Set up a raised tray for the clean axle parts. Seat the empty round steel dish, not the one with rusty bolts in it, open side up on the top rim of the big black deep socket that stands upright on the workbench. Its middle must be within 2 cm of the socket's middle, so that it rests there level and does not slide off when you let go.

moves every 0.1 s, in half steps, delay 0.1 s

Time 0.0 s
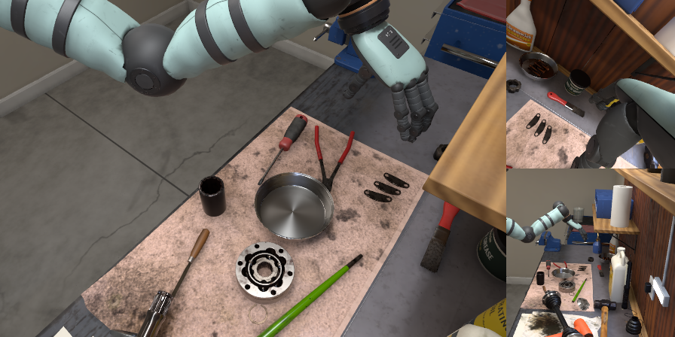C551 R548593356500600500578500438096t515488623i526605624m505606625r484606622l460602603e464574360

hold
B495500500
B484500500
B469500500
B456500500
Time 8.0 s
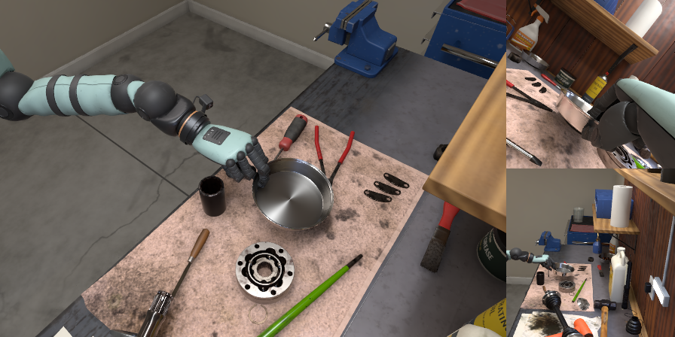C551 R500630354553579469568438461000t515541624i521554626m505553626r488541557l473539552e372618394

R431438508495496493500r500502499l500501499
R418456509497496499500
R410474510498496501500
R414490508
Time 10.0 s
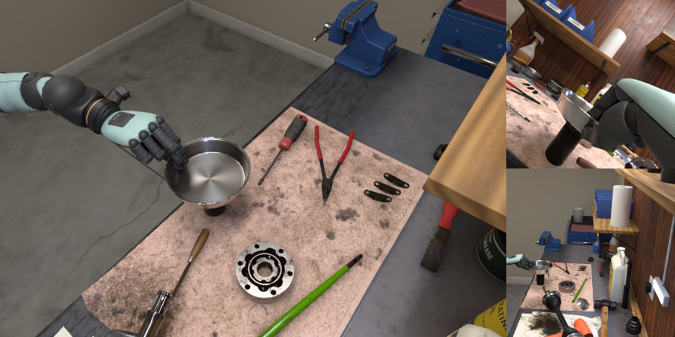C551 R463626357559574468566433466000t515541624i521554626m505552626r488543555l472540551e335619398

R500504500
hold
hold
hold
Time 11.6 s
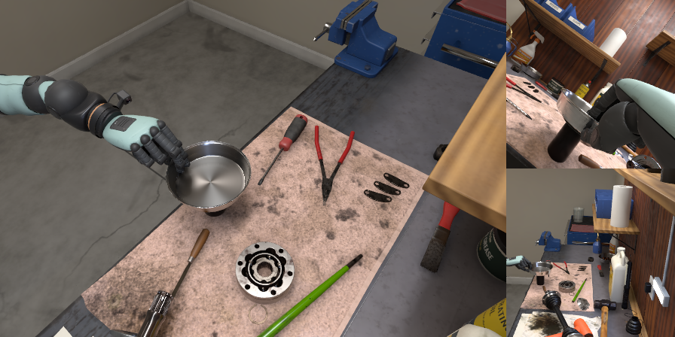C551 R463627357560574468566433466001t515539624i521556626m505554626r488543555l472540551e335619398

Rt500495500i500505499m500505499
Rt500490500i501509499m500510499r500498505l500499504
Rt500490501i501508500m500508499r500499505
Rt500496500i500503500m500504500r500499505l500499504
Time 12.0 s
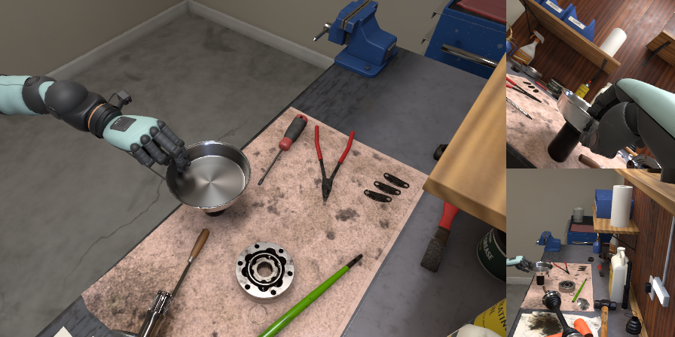C551 R463627357560574468566433467014t515533624i522562625m505561625r488542558l472539553e334619398

R496492501t500498501i500501501m500502501r500499505l500499504
R492478503t500496500i500504500m500504500r500499505l500499504
R486464507500498500500t500492500i501507500m500508500r500499504
R479450512500494500500t500490500i501510500m500510500l500499502
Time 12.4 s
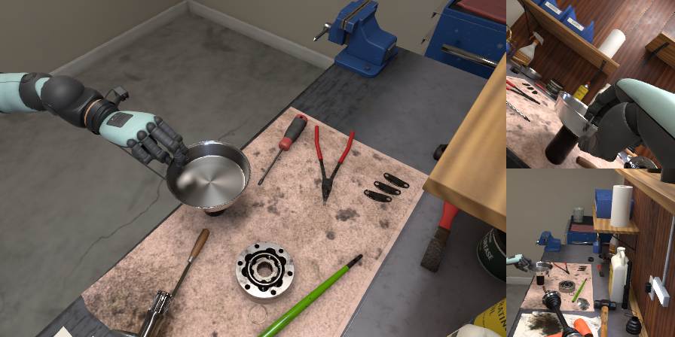C551 R462624358560574468566432467023t515528624i522566625m505566625r489541564l473538558e334619398

R466446517501490502500t500489500i501511500m500511500r500499501
R453448522503486501500t500489500i501511500m500511500
R447458524502486499500t500488500i501511500m500511500
R451476524500488500500m500508500
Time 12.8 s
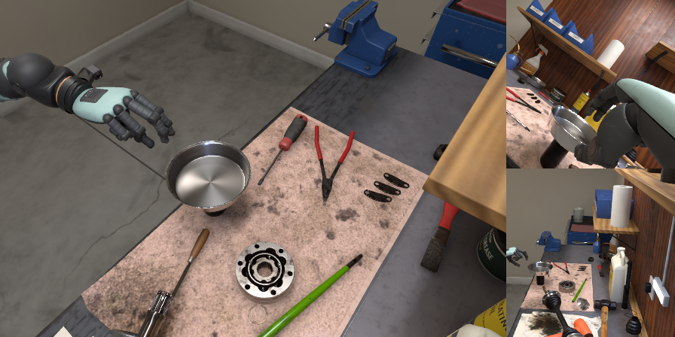C551 R452612363562574475569433473053t515513624i524581625m505581625r489540566l473537559e325616403

R466490519500492500500
R486496507
R498498501i500501500
hold
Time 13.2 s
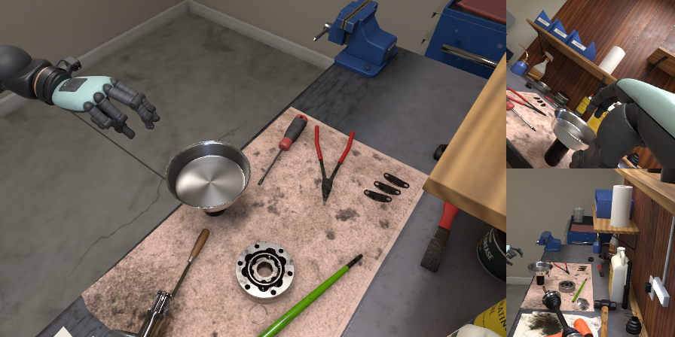C551 R448610365563574477570433475062t515508624i524585625m505585625r489540566l473537559e321614407

hold
hold
hold
hold
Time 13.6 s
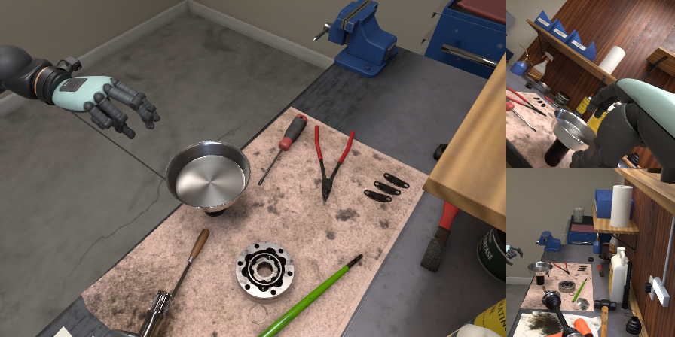C551 R448610365563574477570433475062t515508624i524585625m505585625r489540566l473537559e321614407

hold
hold
hold
hold
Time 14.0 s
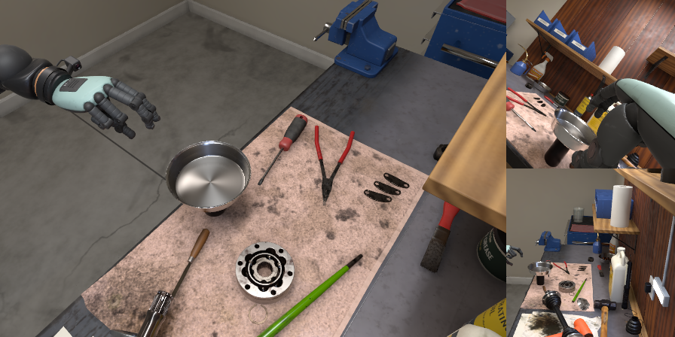C551 R448610365563574477570433475062t515508624i524585625m505585625r489540566l473537559e321614407

done
